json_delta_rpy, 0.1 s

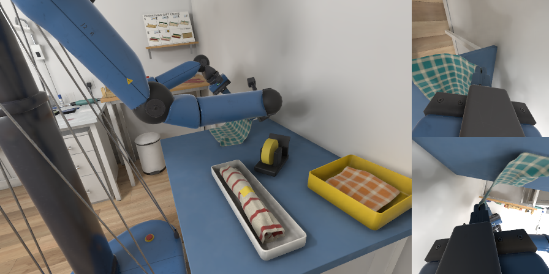R 613 33 126, 19 89 -42, -92 2 -38, 2. L 611 254 123, 58 -11 -81, 79 -14 59, 2. Base. Camera 275 -685 397, 18 89 -42, 97 -24 -10

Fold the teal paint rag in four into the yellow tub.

{"right": {"position": {"x": 3.9, "y": 0.4, "z": 0.3}, "grip": 0.00}, "left": {"position": {"x": 3.8, "y": -0.3, "z": -0.5}, "rotation": {"roll": 0.2, "pitch": -0.5, "yaw": 0.0}, "grip": 0.00}}
